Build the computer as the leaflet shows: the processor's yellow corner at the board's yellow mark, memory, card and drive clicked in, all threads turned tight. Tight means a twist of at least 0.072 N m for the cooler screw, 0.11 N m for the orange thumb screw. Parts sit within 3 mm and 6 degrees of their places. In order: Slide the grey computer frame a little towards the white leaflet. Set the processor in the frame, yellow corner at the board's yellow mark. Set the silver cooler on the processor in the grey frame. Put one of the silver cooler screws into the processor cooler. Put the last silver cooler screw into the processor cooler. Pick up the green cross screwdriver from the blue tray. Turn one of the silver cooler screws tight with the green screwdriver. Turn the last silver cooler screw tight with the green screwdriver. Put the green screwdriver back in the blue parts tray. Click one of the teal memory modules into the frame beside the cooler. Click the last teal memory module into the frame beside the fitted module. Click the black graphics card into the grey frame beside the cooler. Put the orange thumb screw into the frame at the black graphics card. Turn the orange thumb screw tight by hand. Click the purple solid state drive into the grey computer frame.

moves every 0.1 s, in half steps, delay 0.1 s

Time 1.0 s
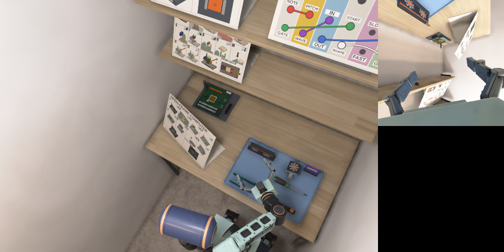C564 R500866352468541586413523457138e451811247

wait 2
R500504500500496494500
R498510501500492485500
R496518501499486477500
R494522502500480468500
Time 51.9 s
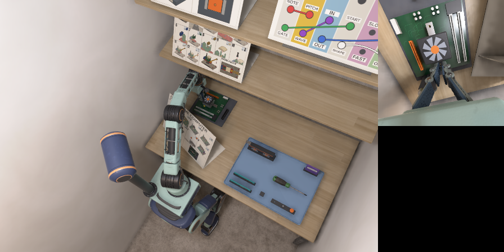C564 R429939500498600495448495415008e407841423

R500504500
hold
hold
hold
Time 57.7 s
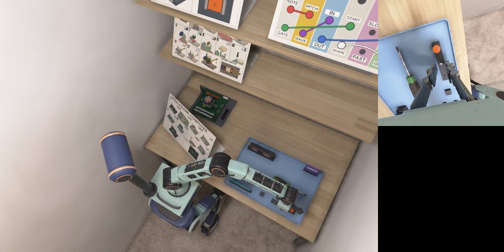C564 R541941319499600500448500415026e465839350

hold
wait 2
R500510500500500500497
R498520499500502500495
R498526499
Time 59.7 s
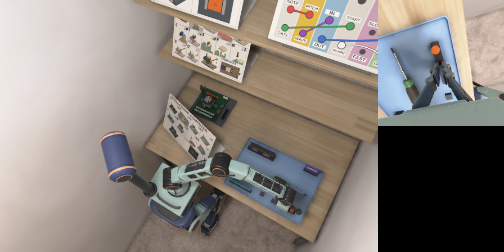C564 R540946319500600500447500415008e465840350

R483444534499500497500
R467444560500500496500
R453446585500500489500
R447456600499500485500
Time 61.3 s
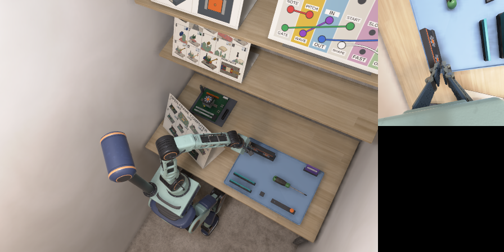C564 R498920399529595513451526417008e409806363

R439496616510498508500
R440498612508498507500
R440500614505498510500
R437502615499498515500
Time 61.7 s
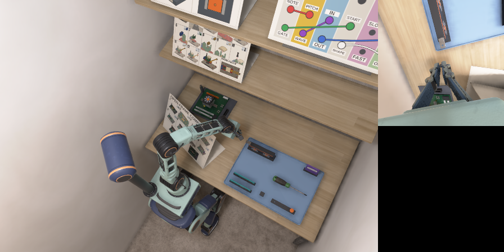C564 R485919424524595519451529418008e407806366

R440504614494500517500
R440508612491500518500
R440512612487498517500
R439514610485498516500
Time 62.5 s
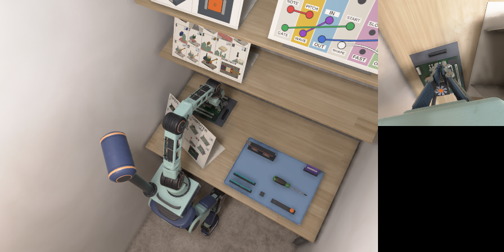C564 R458925474502600503447504415008e413822402

R475546548499500502500
R490538520
R500522504
R502508501
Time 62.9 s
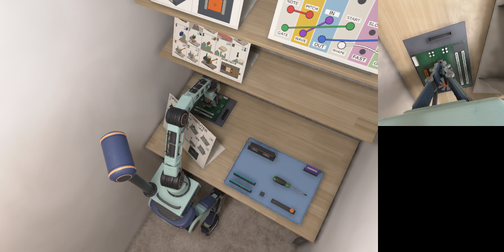C564 R452934485500600499447499415008e413831413

hold
hold
hold
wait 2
R500504500497500503500
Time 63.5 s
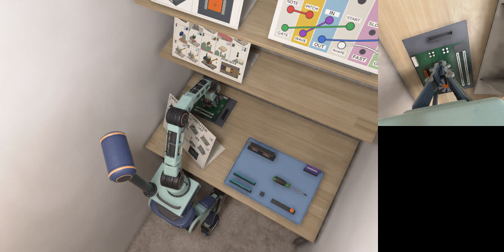C564 R452935485500600500447500415008e413832413

R500510500494500504500
R500512500494500504500
R500510500494500504500
R500506500
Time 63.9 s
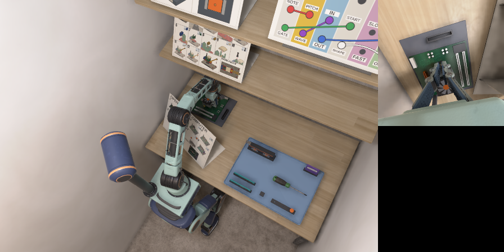C564 R452937485497600496447495415008e415834415

hold
hold
hold
hold
R501500503
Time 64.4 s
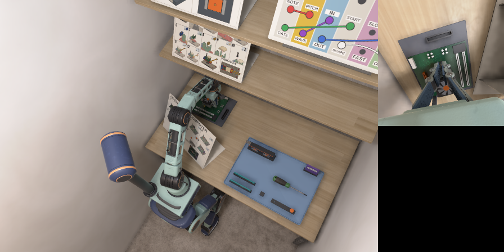C564 R452938485497600495447494415008e416835416

hold
hold
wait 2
R499500497
hold
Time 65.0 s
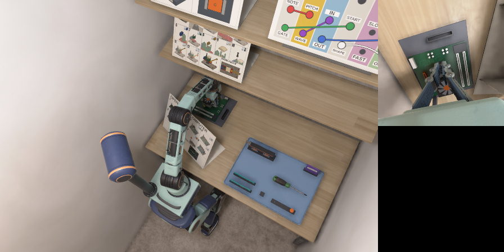C564 R452938486497600495447494415008e416836416

hold
hold
R499504502
R501510503
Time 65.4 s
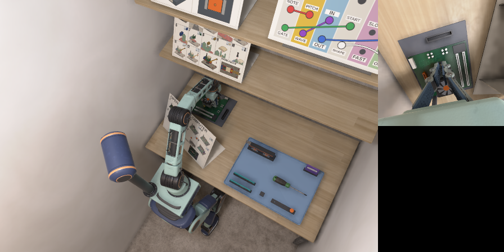C564 R452938485497600495447494415008e415835416

R499512502
R500508500
hold
hold
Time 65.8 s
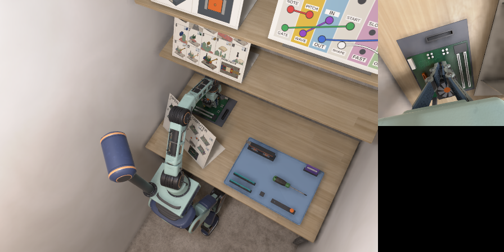C564 R452940485497600495447494415008e416836416

R500500500
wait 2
R500502500
R500506500
R500506500
R500504500
hold
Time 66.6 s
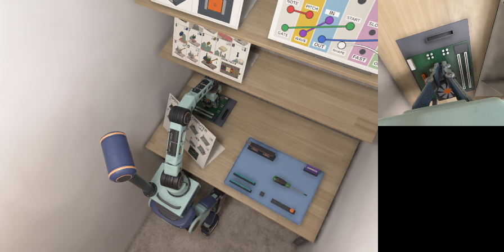C564 R452941485497600495447494415008e416836417

hold
R500500500500500500510
hold
hold
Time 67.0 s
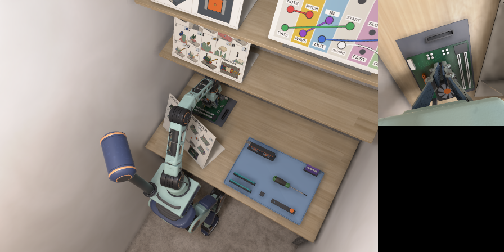C564 R452941485497600495447494415010e416836417

hold
hold
hold
R500482500
R503462497500498500500
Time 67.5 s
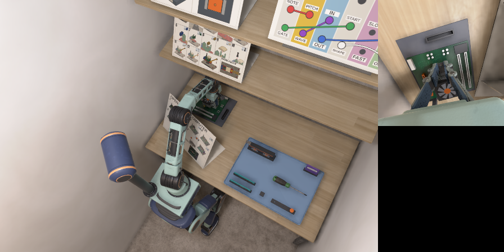C564 R452941485497600495447494415018e416836417

R517446479497488497500
R532442454494476493500
R547444428493462491500
R561450408489450489500
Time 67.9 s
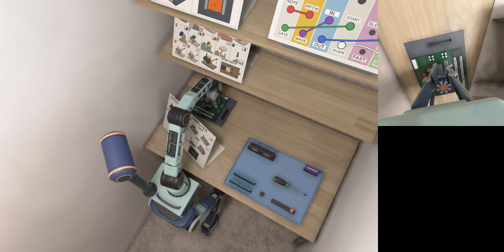C564 R455930481500600493455494411018e415831412

R567460397483440487500
R568468395478434485506
R566472393473428487500
R565478396470426489514
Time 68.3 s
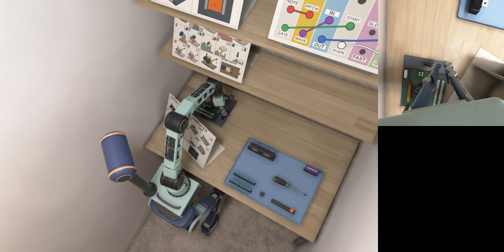C564 R469921459514598486496486401018e414821400

R565484403468428490500
R562484404462428492513
R559486407457432494500
R561490408455432496514
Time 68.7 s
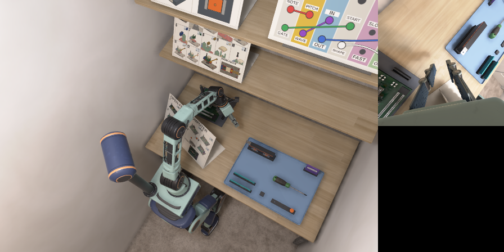C564 R483916437532592476546463419038e413815390

R559492411454434497500
R558492409449436498510
R559494407446438501500
R559496407444442502504
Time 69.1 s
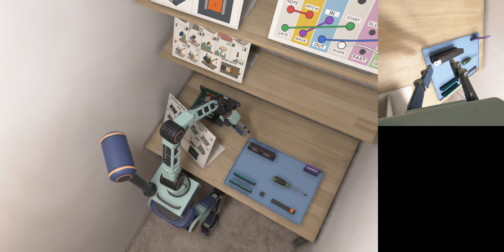C564 R496914417548581466575442468058e412812384

R559498407441446503500
R561500406440448505500
R565504403438450506500
R567508397435454507500
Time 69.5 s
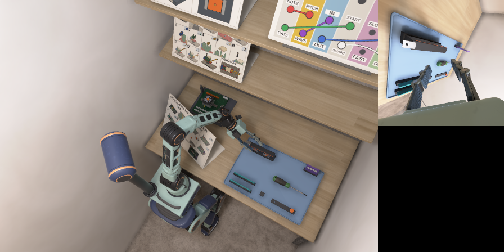C564 R510914397563566458578444528062e414812381

R570514394434458509500
R571518392437464508500
R570530394441470508500
R563544406450476507500
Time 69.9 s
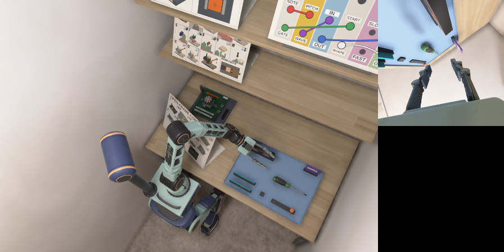C564 R525917373573548452564475572062e421815384

R550566429464484505500
R533578459478490502500
R518568481
R509548493498498499500
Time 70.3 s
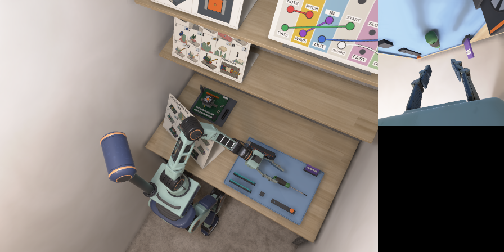C564 R535930358578538450554500584062e436827394

R503526497
hold
hold
hold
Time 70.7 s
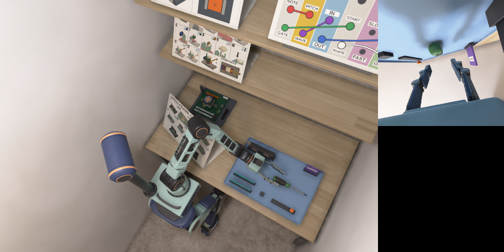C564 R536936357578537450554501584062e440832397

hold
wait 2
R503514497
R508528495501498498496
R511538493
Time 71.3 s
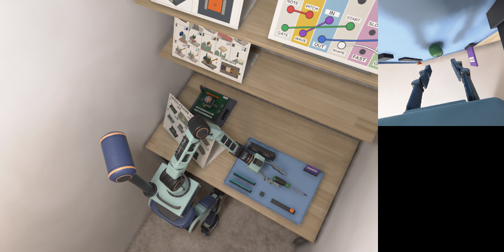C564 R537938356578538450554500584061e441833397

R511540493500500500490
R511534493
R508526495
R503516497
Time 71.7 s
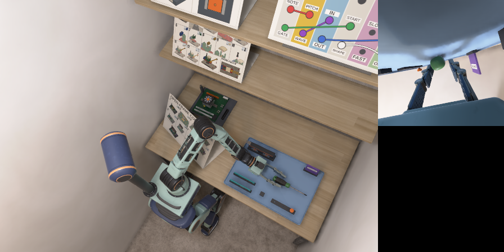C564 R539946355578537450553500585049e447840399

hold
R500500500
R500500500500500500474
hold
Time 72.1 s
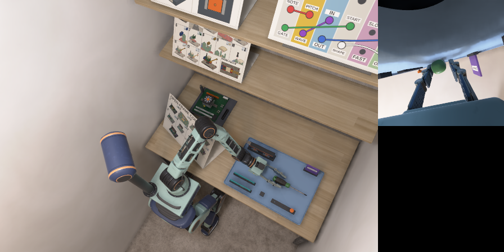C564 R540947355578537451553500585049e448841400

R500500500
hold
hold
hold
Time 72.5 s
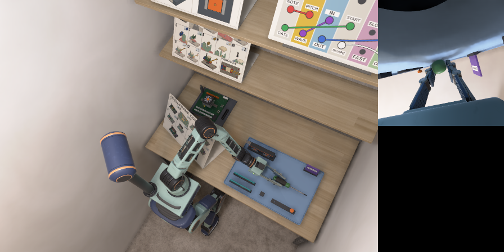C564 R540947355578537450553500585032e448841400

hold
hold
R500500500500500500510
hold
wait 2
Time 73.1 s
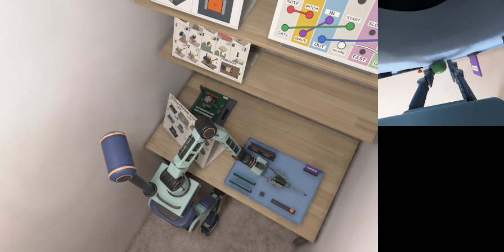C564 R540947355578537450553500585042e448841400

R503502499
R506504496
R508504497
hold
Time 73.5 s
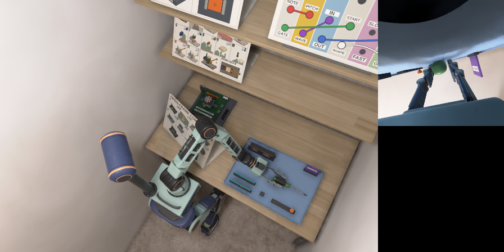C564 R540948354578537450553500584042e448842400

R500500500
hold
R500500500500498500482
hold
R500500500500500500500
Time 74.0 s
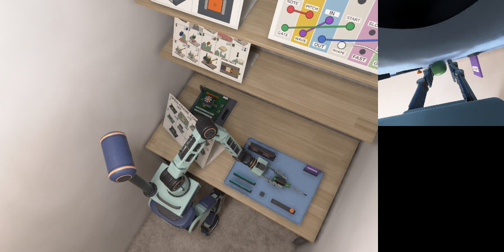C564 R541948354579537451553500585042e449842400

hold
hold
hold
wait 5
R500482500
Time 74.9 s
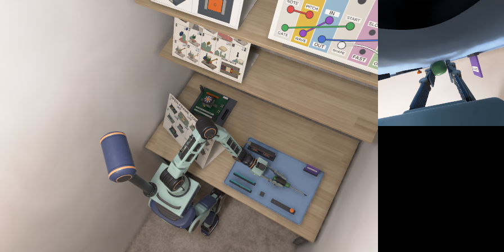C564 R541948354579537451553500585032e449842400

R497460501
R492434505501500503500
R482418513504500506500
R463412535508500507500
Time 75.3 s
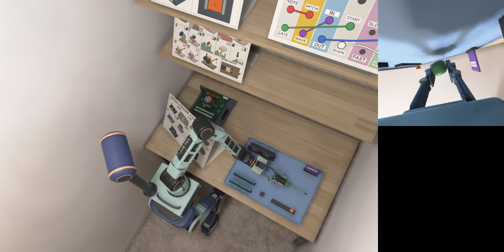C564 R540940355579538451553500585032e444835397

R444420558510500512500
R434428573513500516500
R429438580514500518500
R428448584516500521500
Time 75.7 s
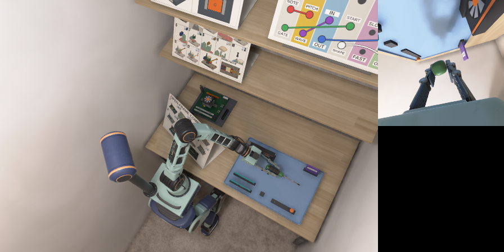C564 R529922367575549456552498585032e424817386

R425452589517498523500
R425454589519498524500
R424458593520498525500
R423462595522496527500
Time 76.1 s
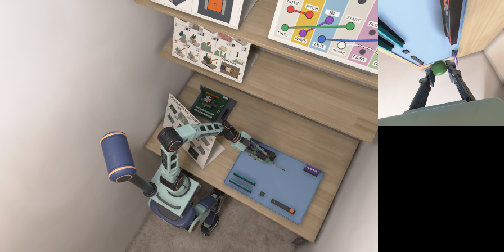C564 R513910385567565464551495586032e410808372

R424464593524496528500
R421464594524496528500
R420466594524496528500
R417468595525498531500
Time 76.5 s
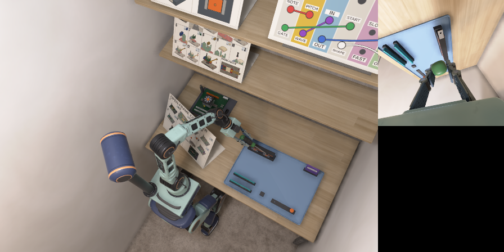C564 R496902405553582478550490586032e403805364

R415470594525498531500
R414472591524496528500
R410472592524496528500
R409476587524496528500
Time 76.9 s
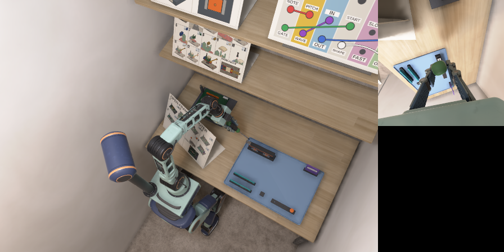C564 R478895426534594496551486585032e401805362

R408478585524496528500
R408478585524498526500
R405480588522496526500
R405484586520496525500
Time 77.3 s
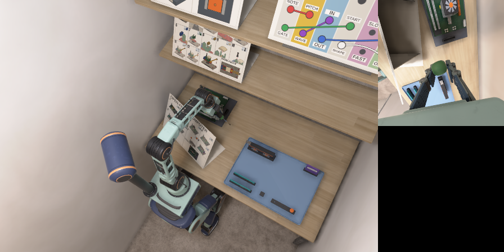C564 R458889444514598513552481583032e400805362

R407488587519498524500
R408492589517498522500
R412496591516498519500
R415508594515498516500
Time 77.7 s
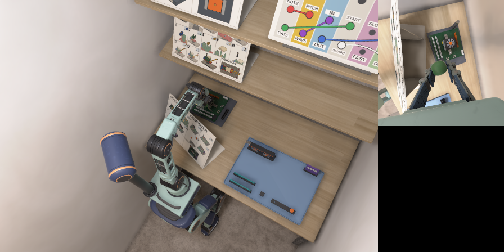C564 R437886463498596527554478582032e400805366

R422522592514498514500
R448550568509500510500
R477570543506500507500
R501560530
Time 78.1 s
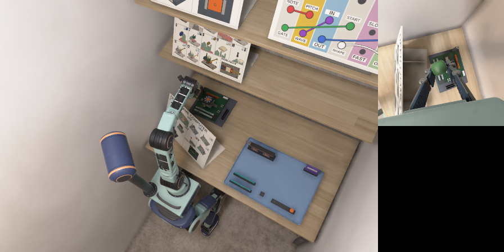C564 R422891481488593535555477580032e402807374

R516540530
R521522529
R519514529
R511506517
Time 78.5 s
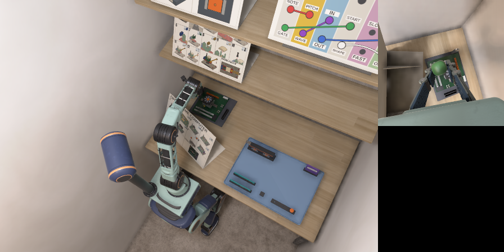C564 R424901488486592536555476580032e405810382

R504502506
hold
hold
hold
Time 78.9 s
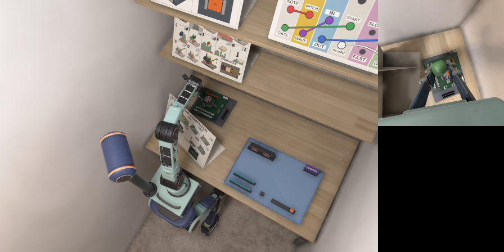C564 R425902490487592537555476580032e407811385

R500500500
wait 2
R501510503501504503500
R501516503501508503500
R501512503
hold
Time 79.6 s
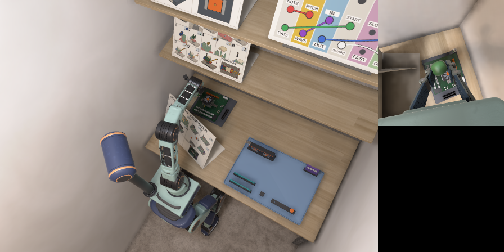C564 R425904491487592537558477578032e407812385

R500500500
hold
R500500500
R501504503
R501508503
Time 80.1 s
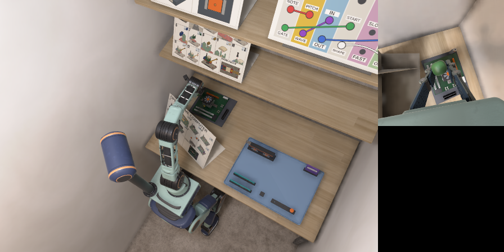C564 R425904491487592537558476578032e407812385

R501510503
R502508501
R500504500
hold
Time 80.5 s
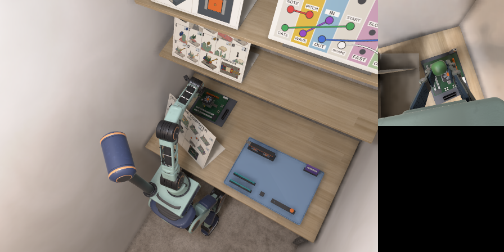C564 R426906491487592538558476578032e407812386

hold
R502506501
R502508501
hold
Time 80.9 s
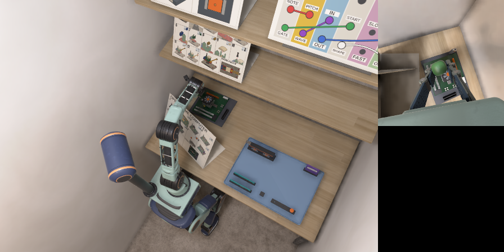C564 R426906491487592538558476578032e407812386

hold
R499508502497502497500
R499508502496502494500
R502508501491502490500
